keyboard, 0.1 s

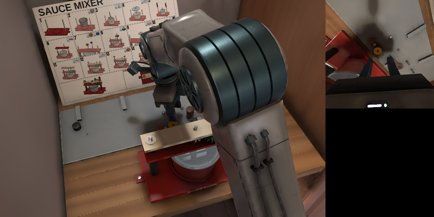R 10 636 516, 16 99 -4, 25 0 97, 39. Camera 1599, -3 77 64, 100 4 0

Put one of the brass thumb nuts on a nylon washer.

> a3 f8 s1
